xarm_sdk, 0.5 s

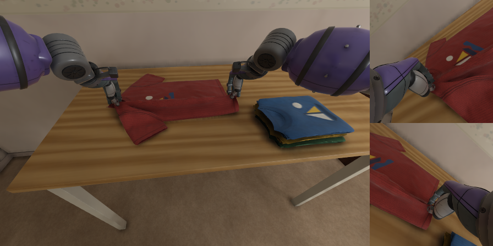R 643 -236 64, 0 0 -100, 100 1 0, 0, tips 17 46 121, 21 59 125, 3 54 123, -12 52 122. L 642 188 65, 0 0 -100, -100 -1 0, 0, tips 15 -45 121, 20 -60 125, 5 -60 125, -12 -54 122. Base. Head -6 45. Camera 207 -9 376, 70 -7 -71, -11 -99 0
right.set_servo_cartesian([643.0, -236.2, 63.7, -179.9, -0.1, 90.6])
right.set_gripper_position(0)
right.move_thumb(17.3, 46.4, 120.8)
right.move_index(21.5, 59.0, 125.3)
right.move_middle(3.3, 54.4, 123.5)
right.move_ring(-12.2, 51.7, 121.7)
left.set_servo_cartesian([641.8, 188.5, 64.9, 180.0, 0.0, -89.6])
left.set_gripper_position(0)
left.move_thumb(15.3, -45.4, 121.0)
left.move_index(20.1, -59.7, 125.3)
left.move_middle(5.0, -59.6, 124.9)
left.move_ring(-12.2, -54.0, 121.5)
base.move(0.0, 0.0, 0.0)
head.move(-6.0, 45.0)

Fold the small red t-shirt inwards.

right.set_servo_cartesian([655.2, -237.3, 94.7, -179.9, 0.0, 90.5])
right.move_thumb(21.2, 76.2, 101.9)
right.move_index(20.0, 34.5, 113.9)
right.move_middle(4.8, 46.4, 119.0)
left.set_servo_cartesian([653.8, 189.2, 95.2, 180.0, 0.0, -89.6])
left.move_thumb(20.5, -75.7, 102.4)
left.move_index(19.7, -35.2, 114.2)
left.move_middle(5.0, -47.4, 119.1)
